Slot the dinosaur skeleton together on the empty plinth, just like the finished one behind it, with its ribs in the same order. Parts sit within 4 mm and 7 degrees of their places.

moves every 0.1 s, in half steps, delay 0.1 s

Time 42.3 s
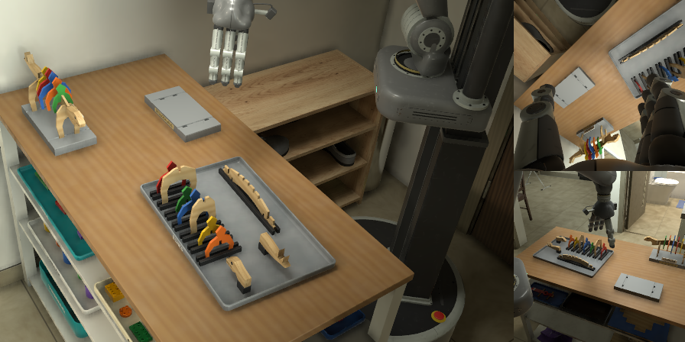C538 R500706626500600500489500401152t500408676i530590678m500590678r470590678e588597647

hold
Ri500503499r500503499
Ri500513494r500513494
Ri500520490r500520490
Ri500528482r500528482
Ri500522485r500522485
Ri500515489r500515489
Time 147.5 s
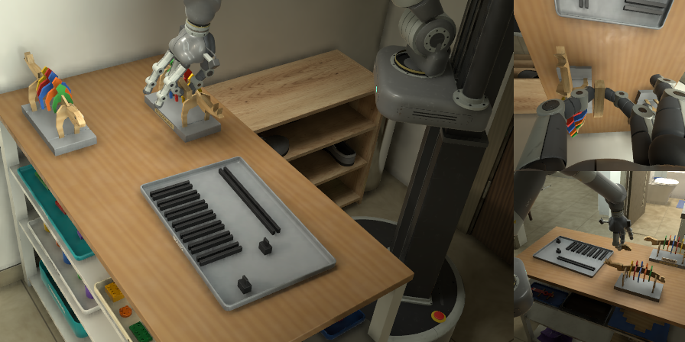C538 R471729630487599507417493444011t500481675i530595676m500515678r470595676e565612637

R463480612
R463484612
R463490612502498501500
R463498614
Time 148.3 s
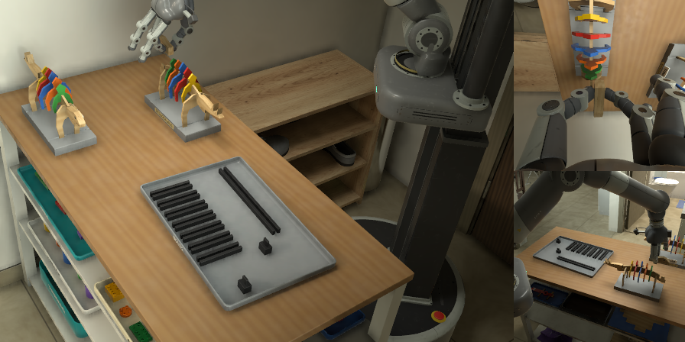C538 R455727679487599507419493442011t500481675i530595676m500515678r470595676e554622659

R486556542
R493558517
R499542504
R500522500
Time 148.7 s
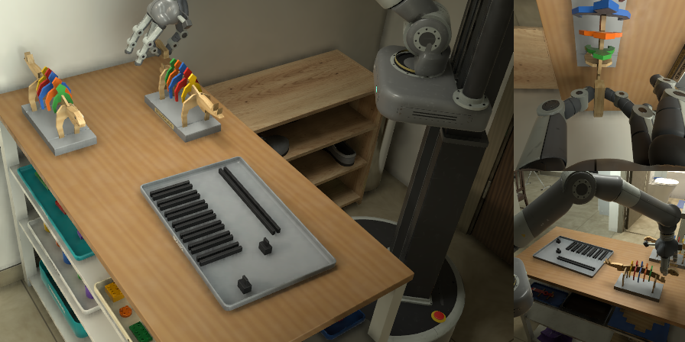C538 R451738690487599507419493442011t500481675i530595676m500515678r470595676e549630665

R502512499
R499506498
hold
hold
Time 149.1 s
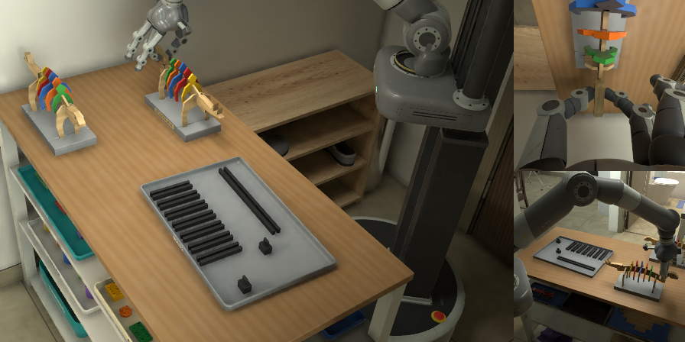C538 R451742690486599508419493442011t500481675i530595676m500515678r470595676e548631665

hold
R502502499500498500500
R501504498
R499506498
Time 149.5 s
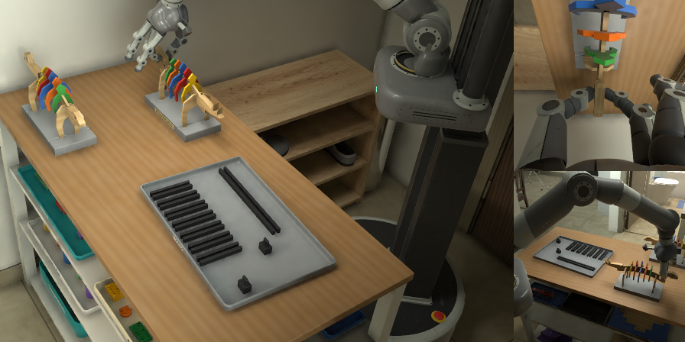C538 R451742690486599508419493441011t500481675i530595676m500515678r470595676e548631665

R498508499
R500512500
R500512500
R500512500
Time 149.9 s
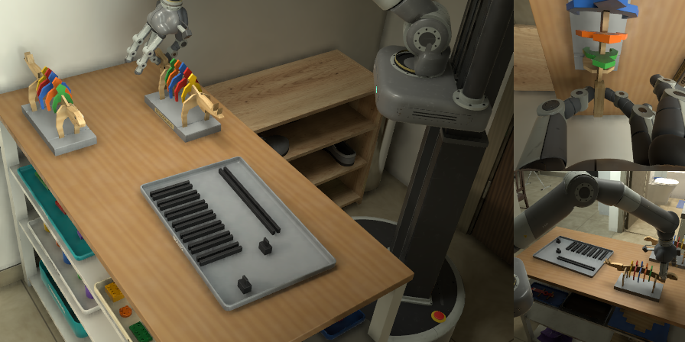C538 R451744690486599507419493441011t500481675i530595676m500515678r470595676e547632665

R500512500
R502510499
R500508500
R500504500
